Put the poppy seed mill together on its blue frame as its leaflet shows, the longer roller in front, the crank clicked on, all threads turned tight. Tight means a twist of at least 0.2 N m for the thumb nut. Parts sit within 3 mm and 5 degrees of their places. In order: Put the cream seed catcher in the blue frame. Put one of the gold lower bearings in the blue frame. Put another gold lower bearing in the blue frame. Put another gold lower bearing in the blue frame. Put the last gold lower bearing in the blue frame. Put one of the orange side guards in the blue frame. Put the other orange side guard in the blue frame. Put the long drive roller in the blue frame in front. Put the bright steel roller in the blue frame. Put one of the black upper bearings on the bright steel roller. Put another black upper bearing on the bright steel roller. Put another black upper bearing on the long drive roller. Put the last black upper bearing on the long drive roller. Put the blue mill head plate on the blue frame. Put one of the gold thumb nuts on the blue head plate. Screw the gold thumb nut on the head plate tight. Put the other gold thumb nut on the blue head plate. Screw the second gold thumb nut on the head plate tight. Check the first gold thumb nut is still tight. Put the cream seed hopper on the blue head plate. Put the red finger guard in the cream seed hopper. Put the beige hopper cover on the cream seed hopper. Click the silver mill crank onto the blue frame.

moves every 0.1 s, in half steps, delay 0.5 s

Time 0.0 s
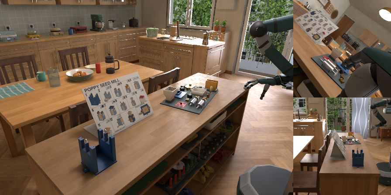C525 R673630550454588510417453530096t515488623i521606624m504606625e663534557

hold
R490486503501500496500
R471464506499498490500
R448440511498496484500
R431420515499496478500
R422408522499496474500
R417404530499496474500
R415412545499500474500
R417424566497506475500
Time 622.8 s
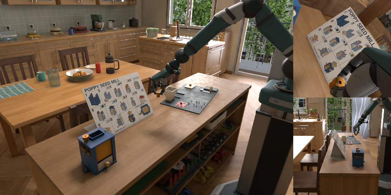C525 R515612505500600502403500525010t515530624i516564625m507545562e611503485

B567500495
B564500495
B560499495
B556500496
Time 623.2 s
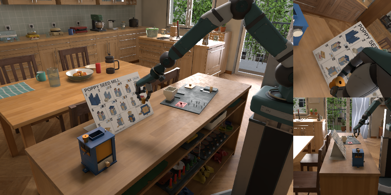C525 R495612485500600502403500526010t515530624i516564625m507545562e591503463

B551500498
B544500497
B538500497
B531500498
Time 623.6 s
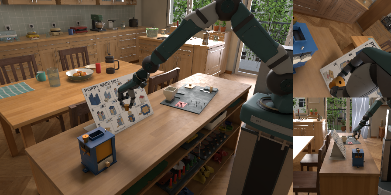C525 R475612466500600502404500528010t515530624i516564625m507545562e570503443

B523500498
B515500499
B507500500
hold
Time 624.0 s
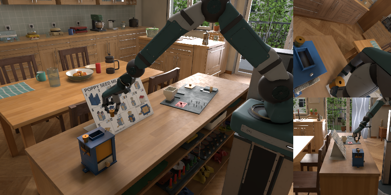C525 R461612452501600502404500529010t515530624i516564625m507545562e555503427

hold
R503516496504496501500
R501534492506492503500
R501540494504494503500
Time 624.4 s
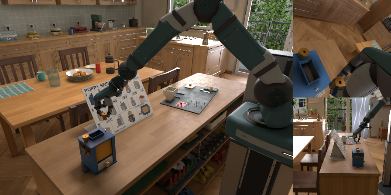C525 R454612447501600502404500529010t515530624i516564625m507545562e547503420

R500536498
R500522500
R500506500500500500500
hold
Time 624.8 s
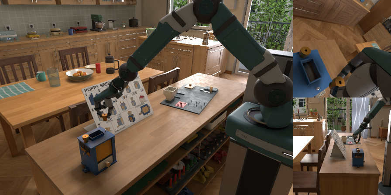C525 R455615446500600504404499527010t515530624i516564625m507545562e547503420

hold
R499500490500498500500
R501500480500496500500
hold
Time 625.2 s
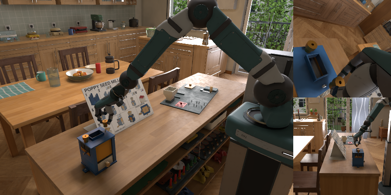C525 R455621446499600505403498525010t515530624i516564625m507545562e543506420

hold
hold
hold
hold
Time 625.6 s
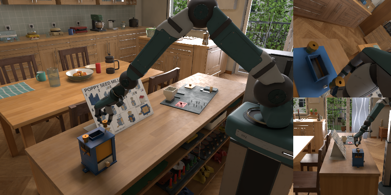C525 R455621444499600505403498524010t515530624i516564625m507545562e543506420

hold
R500498498
hold
R500500498
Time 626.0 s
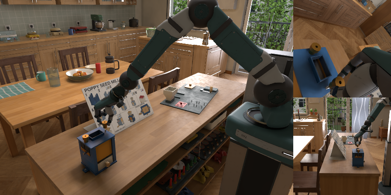C525 R455621443499600505403498524010t515530624i516564625m507545562e543506419

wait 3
R500506500
R498514500
R498516500
R500512500
R500510500
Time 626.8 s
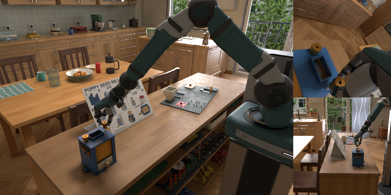C525 R455621443499600505403498524010t515530624i516564625m507545562e543506419

R500512500
hold
hold
R500500498t503511497i501490497
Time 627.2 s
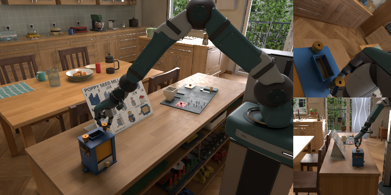C525 R454624443499600505403498524010t515530624i516564625m507545562e542507419

hold
Rt502508498i501492498
Rt500503499i500497499
Rt500499500i500501500
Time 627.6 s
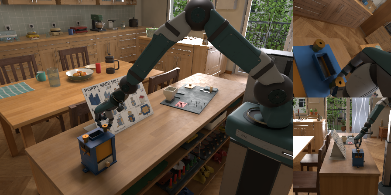C525 R455625443499600505403498524010t515529624i516564625m507545562e541508420

Rt500497500i500503500
R500500500t501496500i501504500
Rt500497500
Ri500502500m500499504
R500500502m500498507
R502500500m500498507
R509500495496504497500m500500506
R513498492492508497500m500501505
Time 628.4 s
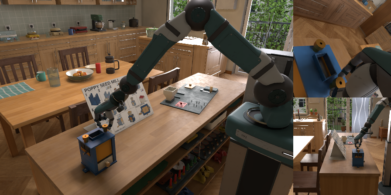C525 R455625443499600505403498524015t515526624i516567625m507545562e541508420

R516498498
R519500509500502500500
R518500516502500498500i500495499
R517500520502500498500i500492499
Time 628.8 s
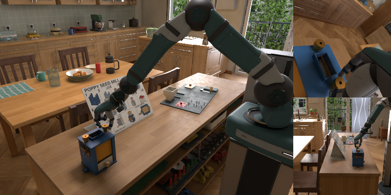C525 R455625443499600505403498524016t515525624i516569625m507543569e541508420

R511500522502500498500i500489499
R499500520i501489498
R476500511i501492498
R460500499i500501500
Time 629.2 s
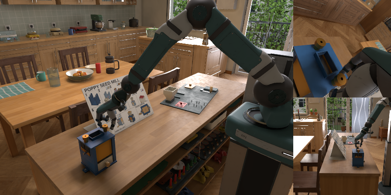C525 R458625443500600502404500527020t515525624i515575626m507544574e543507420

R465500489498500502500
R480500483498500502500i499504501
R488500480498500502500
R486500480498500502500t504504500i500501500
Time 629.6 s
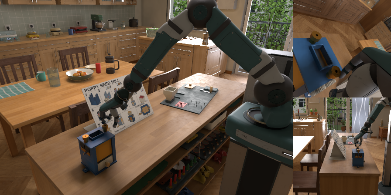C525 R459625447501600504404500528016t515524624i515567625m507544574e543507422

R484500480498500502500t505506500
R483500480498500502500t506509499
R489500478498500502500t506512498
R501498480498500502500t504512498
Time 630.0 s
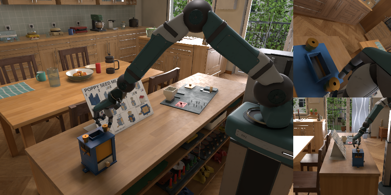C525 R453625446501600502404500527019t512522624i515567625m507544574e540510421

R525498491t500504499
R542500503t498498500
R535500511502500498500t497496501
R520500515502500498500
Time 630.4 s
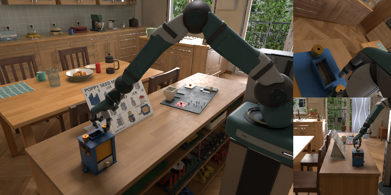C525 R450625441500600500404500527022t515519625i515568625m507544574e539511419

R512502516502500498500
R514500520502500498500
R519500525502500498500i499495500
R519502525502502498500i500492499
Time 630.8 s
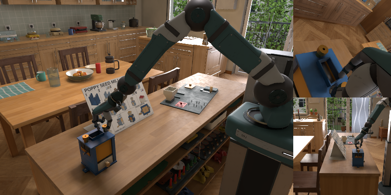C525 R455625439500600500404500527013t517528623i515568625m507544574e541508419

R511502522502502498500i500489499
R499500520502500498500i501489499
R477500509i501492499
R460500499498500500500i501500500
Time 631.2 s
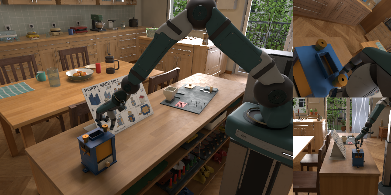C525 R457625442500600502404500527019t515525624i515575626m507544574e543507420

R465500491i500504500
R480500485498500502500
R486500480
R486500480498500502500t504503500
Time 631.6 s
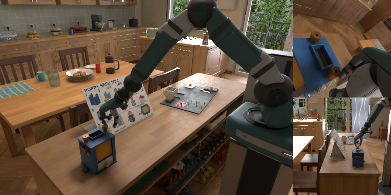C525 R459625447501600504404500528015t515525624i515567625m507544574e543507422

R484500480498500502500t506506499
R483500480498500502500t507509499
R489500478498500502500t505511499
R501500480498500502500t503511499
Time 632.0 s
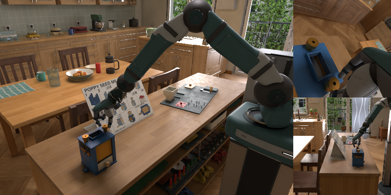C525 R453625446501600502404501527019t512522625i515568625m507544574e540510421

R525498491t500503499
R542498501t498498500
R535500511502500498500
R520500515502500498500
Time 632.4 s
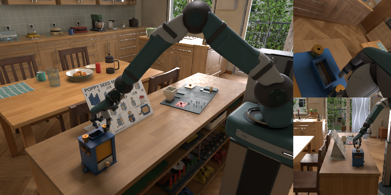C525 R450625441501600500404501527022t516519625i515569625m507544574e539511419

R512502518t499499500
R513502522502500498500
R519500523502500498500i499495499
R519502523502500498500i499492499
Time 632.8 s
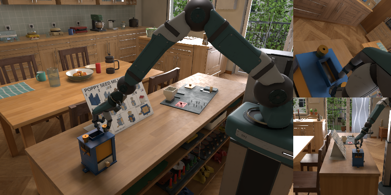C525 R455625439500600500404500527014t517527624i515569625m507544574e541508418

R511502522502500498500i500489499
R499500520i501489499
R477500509i501492499
R460500499i501500500
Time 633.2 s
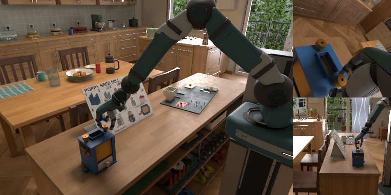C525 R457625442500600502404500527019t516525624i515575626m507544574e543507420

R465500491498500502500i500503500
R478500485498500502500i500504500
R486500482498500502500t501501500
R486500480498500502500t504504500
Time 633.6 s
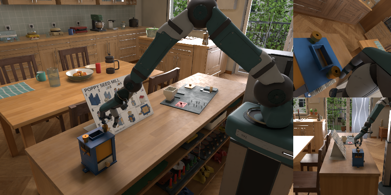C525 R459625447501600504404500527015t516525624i515567625m507544574e543507422

R484500480498500502500t505506500
R484500480496500501500t506510500
R489500478t505512499
R501500480498500502500t503511499
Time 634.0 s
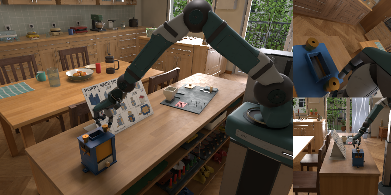C525 R453625446501600502404500527019t512522624i515567625m507544574e540510421

R525500491t500504499
R542498501502500500500t498498500
R535500511t498496500
R520500515502500498500
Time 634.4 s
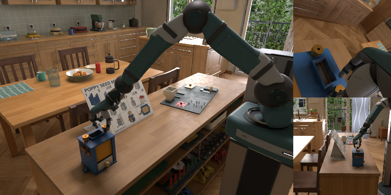C525 R450625441501600500404501527022t515519625i515568625m507544574e539511419

R512500518
R513502522502502498500
R517502522i499495500
R519502523502500498500i499492500
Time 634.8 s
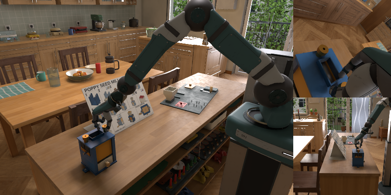C525 R455625439500600500404500527013t517528624i515568625m507544574e541508418

R511502522502500498500i500490499
R503500521502500498500i501489499
hold
Ri501500500
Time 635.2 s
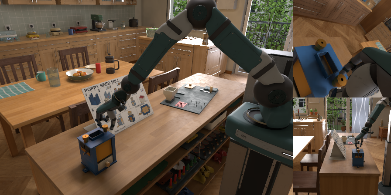C525 R457625442500600502404500527019t516525624i515575626m507544574e543507420

R500500502i500503500
Ri500504500
hold
hold
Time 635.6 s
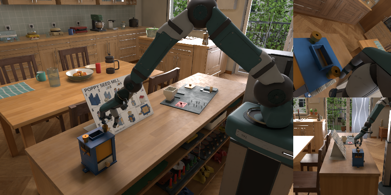C525 R460625447501600504404500528016t516525624i515567625m507544574e543507422

R478500497
R459500493498500502500
R463500489
R478500485498500500500
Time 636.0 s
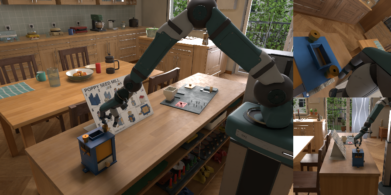C525 R460625448501600504404500528016t516525624i515568625m507544574e543507422

R488498482498500502500
R487500478498500502500t504504500
R483500478498500502500t505507500
R483500480498500502500t506510499
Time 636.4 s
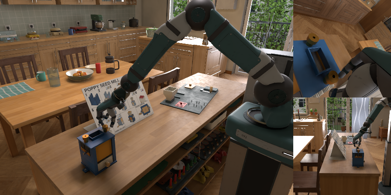C525 R455625447501600503404500528017t516525624i515569625m507544574e541509422

R490500481498500502500t504512499
R503500480t502511498
R525498491t500504499
R540498501t498498500
